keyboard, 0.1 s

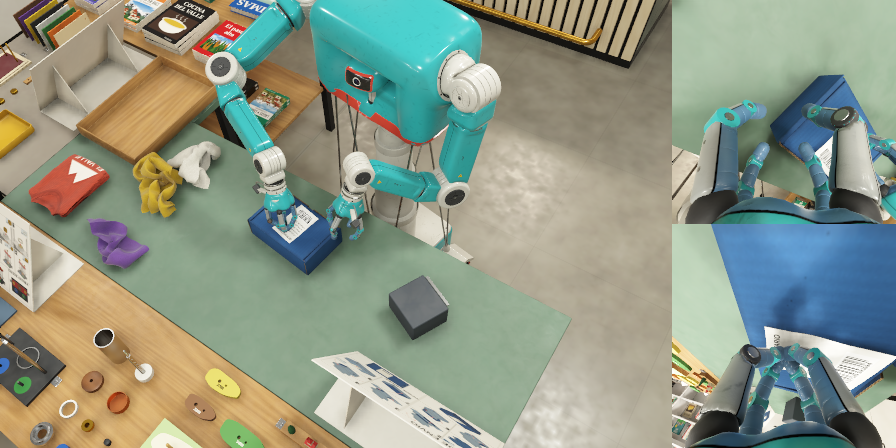R -266 1419 971, 7 92 -38, 99 -3 10, 0, tips 0 -6 121, 4 0 122, 0 6 121, -5 0 122. L -99 1380 929, -27 94 -21, -57 -33 -75, 55, tips 0 34 123, 34 0 124, 0 -34 124, -34 0 124. Base. Camera 1501, -7 82 57, 100 8 0

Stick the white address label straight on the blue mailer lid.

L> a8 f8 w6 e1 l2 z14 thumb 0 9 0 index 9 0 0 middle 0 -9 0 ring -9 0 0
